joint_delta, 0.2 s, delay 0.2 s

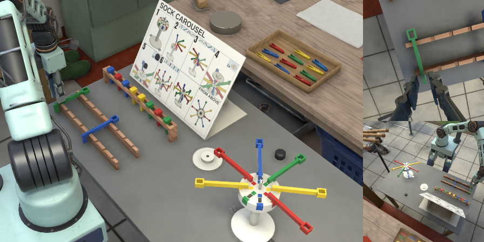R joints -77 50 -15 89 17 44 50, 249 504 79, 0 -2 -100, 8 -100 2, 24. Torso joints 393. Base. Camera -121 -688 1152, 41 57 -71, 82 -58 0

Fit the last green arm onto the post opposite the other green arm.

R503502503504501490496500 B500500500
